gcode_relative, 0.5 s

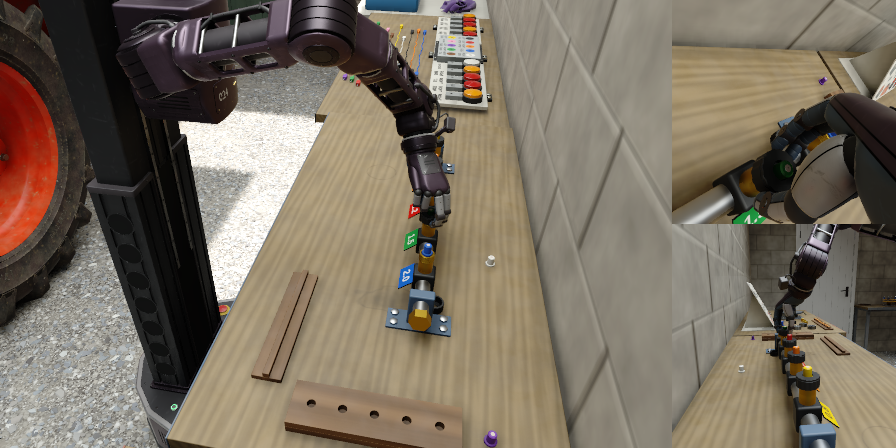R 546 -137 956, 0 0 -100, 46 -89 0, 35, tips 12 15 104, 20 62 105, 6 63 105, -8 36 47, -18 35 43. Base. Camera 512 -911 1495, -15 79 -60, 98 19 0

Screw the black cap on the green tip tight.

G91 G1 X-0.5 Y-0.1 Z-1.7 A0.4 B0.0 C57.4 S39.2
M100 (index) 0.1 1.3 0.1
M100 (ring) 0.1 -1.8 6.1
M100 (little) 0.2 -1.5 3.5
